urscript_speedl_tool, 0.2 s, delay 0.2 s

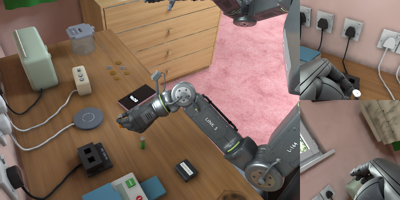R 21 349 797, -65 26 -71, -75 -14 64, 81, tips 13 -10 103, 18 89 104, 3 90 105, -11 90 102, -24 88 86. L -89 582 518, -71 58 41, 50 0 87, 3, tips 13 -27 104, 13 -48 105, 5 -38 53, -8 -35 47, -18 -35 43. Camera 1457, 0 70 72, 100 1 0

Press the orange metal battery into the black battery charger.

speedl(in_tool([0.000, 0.000, 0.000, 0.00, 0.00, 0.00]), a=5) # right
rq_move(0) # right
set_thumb([0.000, 0.000, 0.000]) # right
set_index([0.000, 0.000, 0.000]) # right
set_middle([0.000, 0.000, 0.000]) # right
set_ring([0.000, 0.000, 0.000]) # right
set_little([0.000, 0.000, 0.000]) # right
speedl(in_tool([0.037, -0.115, 0.099, 0.44, 0.00, -0.33]), a=5) # left
rq_move(255) # left
set_thumb([0.000, 0.000, 0.000]) # left
set_index([0.000, 0.000, 0.000]) # left
set_middle([0.000, 0.000, 0.000]) # left
set_ring([0.000, 0.000, 0.000]) # left
set_little([0.000, 0.000, 0.000]) # left
